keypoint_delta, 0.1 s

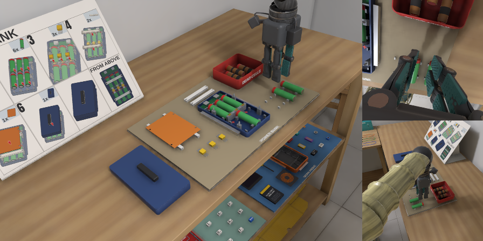R 210 484 759, 0 100 1, 77 -1 63, 26. Camera 556, -6 64 77, 100 9 0

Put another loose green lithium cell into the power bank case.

R522503464498500500501501497
